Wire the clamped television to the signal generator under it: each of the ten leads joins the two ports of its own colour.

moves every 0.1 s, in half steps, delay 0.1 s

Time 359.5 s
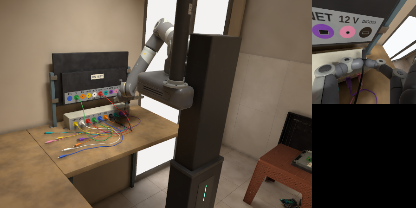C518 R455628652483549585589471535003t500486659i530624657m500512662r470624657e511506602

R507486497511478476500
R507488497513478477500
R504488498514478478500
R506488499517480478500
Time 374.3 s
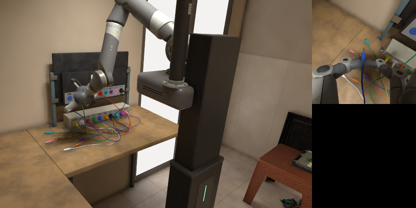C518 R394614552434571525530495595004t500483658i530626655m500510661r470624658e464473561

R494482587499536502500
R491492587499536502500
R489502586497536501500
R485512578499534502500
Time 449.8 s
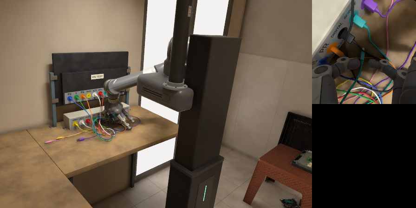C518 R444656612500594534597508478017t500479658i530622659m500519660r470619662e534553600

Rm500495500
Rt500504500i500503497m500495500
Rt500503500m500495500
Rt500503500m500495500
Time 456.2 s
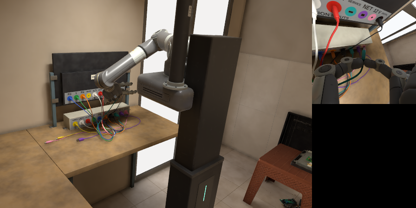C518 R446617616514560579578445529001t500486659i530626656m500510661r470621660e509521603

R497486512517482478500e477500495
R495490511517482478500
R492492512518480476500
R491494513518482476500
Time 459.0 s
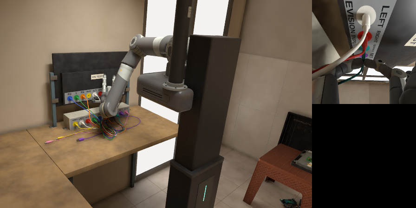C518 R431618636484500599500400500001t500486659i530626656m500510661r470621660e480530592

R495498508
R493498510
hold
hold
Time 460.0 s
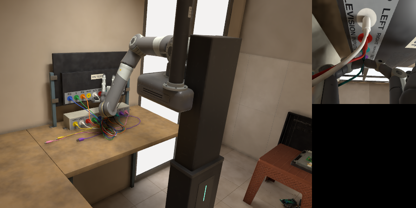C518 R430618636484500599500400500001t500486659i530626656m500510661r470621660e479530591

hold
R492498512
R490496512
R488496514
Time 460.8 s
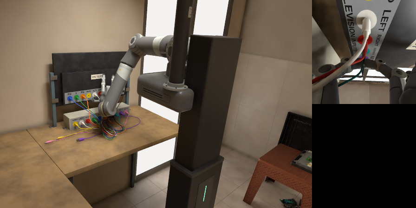C518 R429618637484501599500400501001t500486659i530626656m500510661r470621660e479529591

R490498520
hold
hold
R490498520
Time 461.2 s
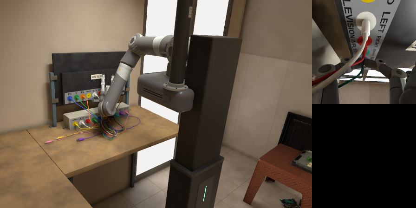C518 R428617637483501599500400501001t500486659i530626656m500510661r470621660e478529591

R490498522
hold
R489498524
Rr500507494
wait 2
R495498511t500493500i500499501m500503498r500502498
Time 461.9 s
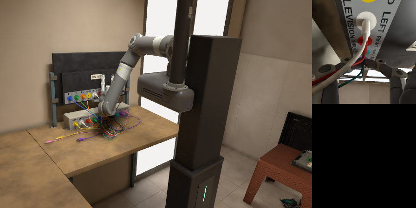C518 R428618637483501599500400501001t500486659i530626656m500511661r470625657e478529591

R502500501t500489499m500513499
R503500499t500487499m500516499
R503500495m500513501
R505498482m500503501
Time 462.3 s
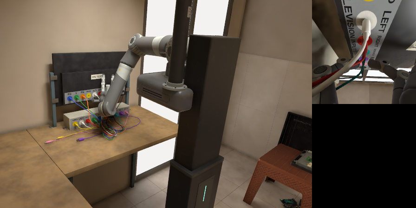C518 R429617637484500599500400500022t500477658i530625657m500522659r470623658e479529591

R508498469499500502500m500498501e511508505
R510488463493502507500
R515480462486502515500t500500501m500498500
R515474467482502520500t500501501
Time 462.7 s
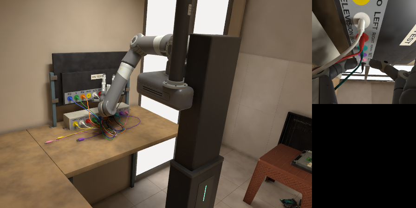C518 R430616630484504599504400504026t500473657i530625657m500522660r470623658e481529592

R511472472480502523500t500502500
R509474475477500524500t500503500
R507474478479500522500t500503500
R506474480479498522500t500503500
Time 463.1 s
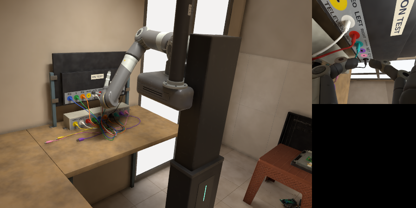C518 R433610624483517597521404520024t500474658i530625657m500521660r470623658e487519595

R506474483479498522500e543458514
R506474483477500521500
R506476483478498519500
R502484489487498513500
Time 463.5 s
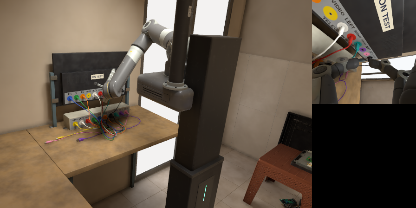C518 R434605620478530593536414537021t500477658i530625657m500521660r470623658e495510598

hold
hold
hold
hold
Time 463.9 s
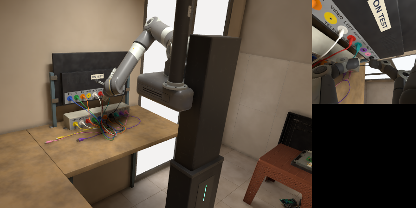C518 R434604619476533591539417540021t500477658i530625657m500521660r470623658e499506598

R495500482496490502500t500495500m500505500
R485500464491478503500
R482500455486472503500
R481500452483468503500
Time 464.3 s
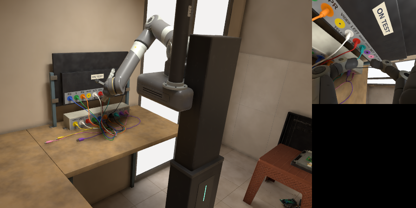C518 R432604613466537587536420548029t500473658i530625657m500525660r470623658e500503598

R480500451483468503500
R480500451484468502500e520458494
R480500451484468499500e520456491
R481500452483468496500e518452488
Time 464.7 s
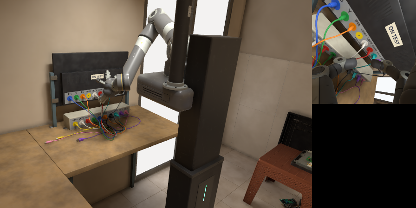C518 R426604601445547569521428566031t500472658i530625657m500526660r470623658e504492597

R481502452483468496500
R480504454483468496500
R481506452483466494500
R481506452484468492500
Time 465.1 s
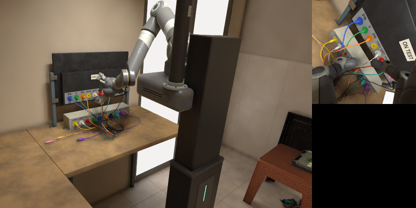C518 R422605591433555550504435576031t500472658i530625657m500526660r470623658e506485594

R481506452485468490500
R481508452485468490500
R482508455488468490500
R483508456488468490500
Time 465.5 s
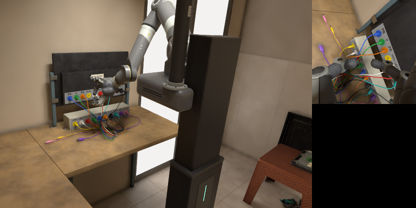C518 R418607579428564527481444581031t500472658i530625657m500526660r470623658e507477591

R483512456487468487500
R484516459490468486500
R485520461491468485500
R484524466491468485500
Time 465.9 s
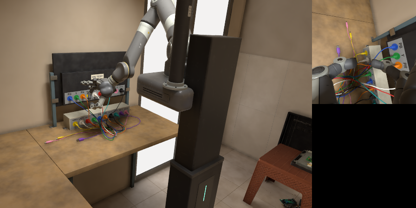C518 R415610569431573505456453577031t500472658i530625657m500526660r470623658e505474588

R485528469494470484500
R488534471494470484500
R488536471497470483500
R489538473497470483500
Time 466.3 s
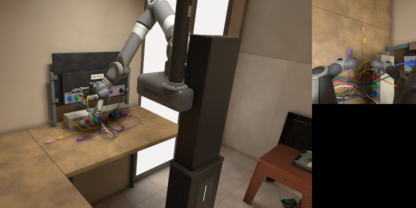C518 R412618561442580486434464566031t500472658i530625657m500526660r470623658e501477589

R489540476499470483500
R490544482499468483500
R490550489501468484500
R493558500503470485500
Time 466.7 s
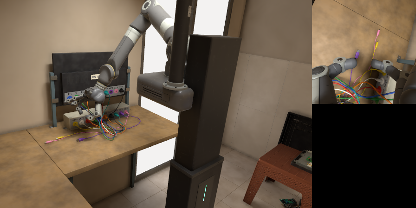C518 R410628556458587473416474547031t500472658i530625657m500526660r470623658e493484590

R495566508503472485500
R497570512502474487500
R500564514504480491500
R503554514503488495500
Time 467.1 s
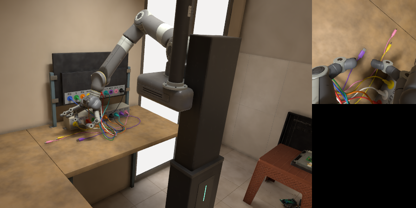C518 R409643558474591467405483527031t500472658i530625657m500526660r470623658e485498591

R501530506
hold
R500500500503500499500
hold
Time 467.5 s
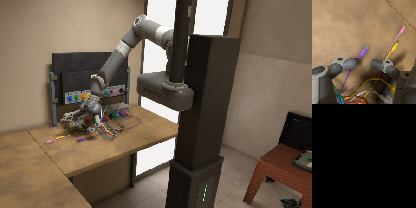C518 R409648559477591467404484524031t500472658i530625657m500526660r470623658e483505591

R500500500500500500500
hold
hold
R493518488
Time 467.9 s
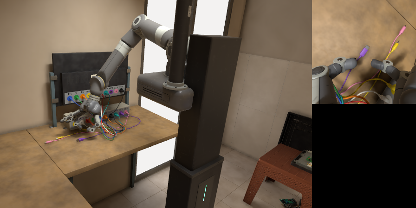C518 R410648559477592467404484523031t500472658i530625657m500526660r470623658e482504591

R485538479500498500500
R485544479
R488538482500498500500
R492530487
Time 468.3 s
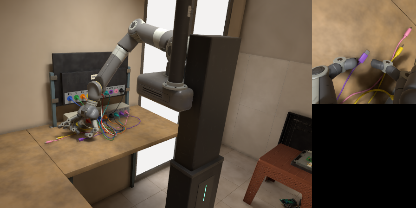C518 R407656555477592467404484522031t500472658i530625657m500526660r470623658e478510590

R495524492
hold
R501504498
hold
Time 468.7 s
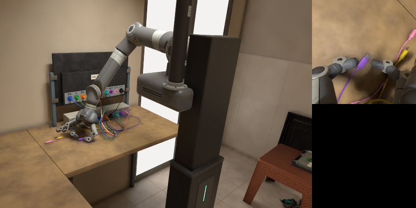C518 R406660554478591466404484522031t500472658i530625657m500526660r470623658e476515589

hold
R498506499t500507500m500495500r500501499
R498510499500502500500
R500508500m500495500
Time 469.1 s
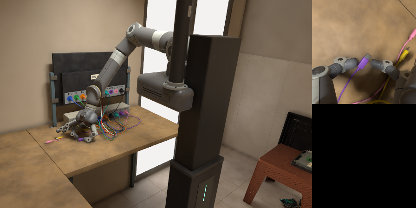C518 R406661554478592466404485522026t500474657i530625657m500524660r470623659e475515588

Rm500495500r500502498
R496504502502500501500m500495500
Rt500501501m500499500
R499506502t500498500m500499499
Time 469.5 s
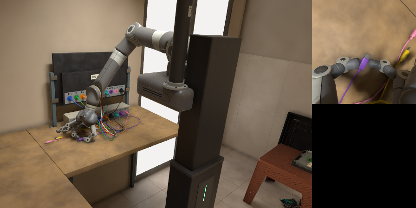C518 R406661554478592467404485523017t500479657i530625657m500519661r470622660e475515588

Rt500499500i500497503m500496498r500501499
R499504502t500501499i500493506m500493496r500497503
Ri500493506m500493497r500493506
Rt500503500i500492506m500494498r500491507
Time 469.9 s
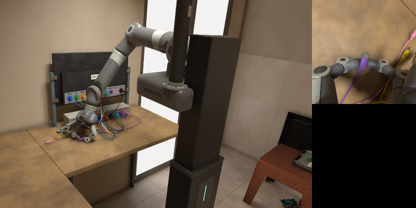C518 R406661554478592467404485523014t500479656i530621660m500516658r470620661e474515588

R500500500500502500500t500503500i500492506r500491506
R498490492500508500500t500504500i500492506r500493505
R494482480500514500500t500504499i500492505m500495498r500494504
R492484464500522500500t500504499i500492505m500495499r500492505
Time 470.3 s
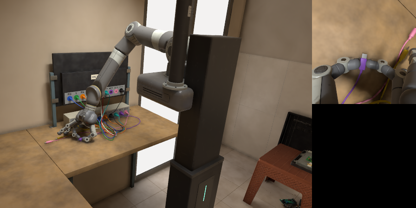C518 R406660552476592468405485527010t500480656i530612667m500514659r470610669e474514587

R494496458500528500500t500504499i500492505r500495503
R494510465502524501500i500492505m500496499r500496502
R496518476502516501500t500505498i500493504m500495498r500497501
R500514488500508500500t500504499i500496502m500493497r500497502
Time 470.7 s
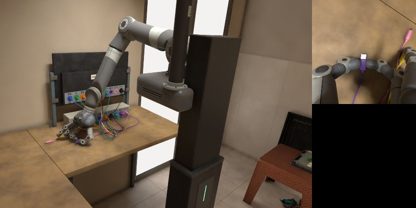C518 R404660545470592474411484544008t500482657i530602673m500514659r470604672e466508581

Rr500495503
R502510497498500499500i500498501r500494503
Ri500498501r500497502
Rr500496502
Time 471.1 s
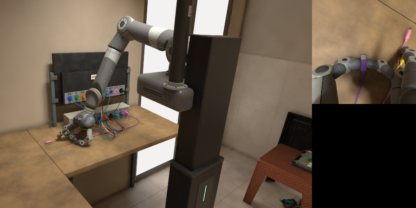C518 R404660544469592475413483546009t500482657i530599675m500514659r470604672e464508579

hold
hold
Rt500501500i500506496m500496499r500503498
R503508495t500497500i500515491m500503500r500513491
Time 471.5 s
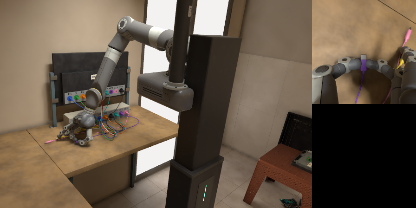C518 R404660544469592475413483546009t500482657i530598675m500514659r470604672e464508579

Rt500494501i500523484m500508501r500516489
Rt500493502i500519487m500509502r500516489
Rt500495501i500514490m500508502r500511491
Rt500495502i500507494m500503501
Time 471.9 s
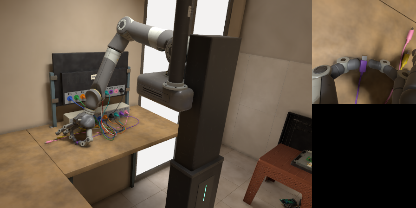C518 R404661544470592474413484546019t500478657i530620661m500521660r470621660e464509579

Rt500495501
Rt500495502i500501499r500504496
R500500500i500503497r500504496
R502496501i500503497
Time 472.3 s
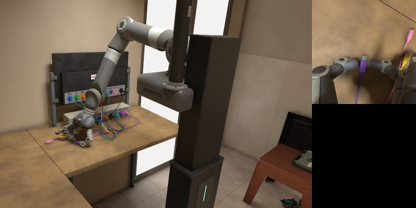C518 R404661544470592474413484546024t500476657i530621660m500523660r470622660e464509579

R503488499t500497502i500505496r500504496
R500476500i500503497r500503497
R496464499t500501500
R494456498t500502499i500504496
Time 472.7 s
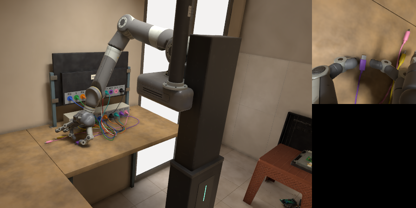C518 R404657544470592474413484546027t500473659i530621660m500523660r470621660e465506579

R488446497497500501500i500503497
R481434492493500503500i500503497r500503497
R477422487492500505500
R470412483492500505500t500501500i500503497
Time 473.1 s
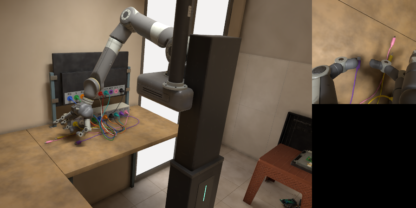C518 R401644542468590472413484546025t500474658i530619662m500523660r470620661e468497579

R464412474491500503500i500503497r500503497
R461416468491500503500i500503497
R461430453487500506500i500503497
R468452443483502508500r500503497
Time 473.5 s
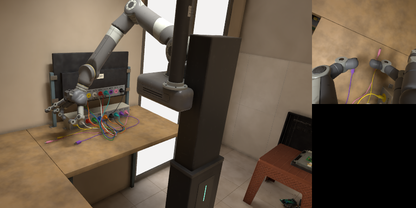C518 R392624536465587466414484548025t500475658i530617664m500523660r470619662e473486578

R501506462482506510500
R535554494481506511500r500503497
R556564527482506512500r500503497
R563552553486506510500
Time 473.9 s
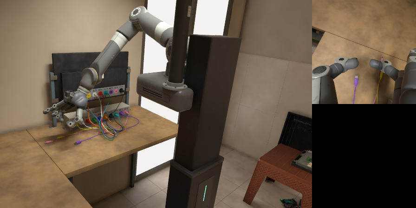C518 R395628530458580456416485553025t500475658i530616665m500523660r470617664e479495587

R564540566488506507500i500506495
R560534573490506505500
R553536573491506506500r500506495
R544538564491506506500i500505496
